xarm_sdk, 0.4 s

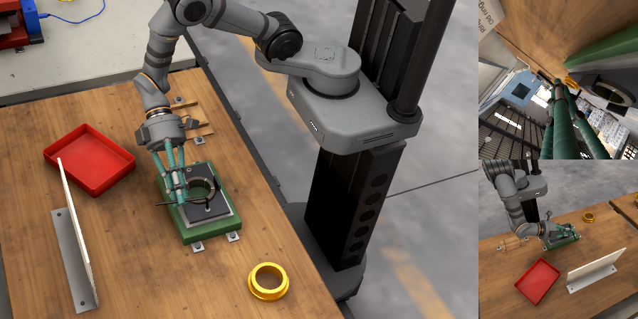R 542 184 102, 5 88 -46, -10 -46 -88, 12. Base. Camera 820 1041 1209, -30 -61 -73, -92 38 6
arm.set_servo_cartesian([542.4, 184.1, 102.0, -117.8, 3.8, -5.3])
arm.set_gripper_position(79)
base.move(0.0, 0.0, 0.0)

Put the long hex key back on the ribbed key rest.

arm.set_servo_cartesian([545.6, 182.7, 117.2, -117.8, 3.8, -5.3])
arm.set_gripper_position(0)
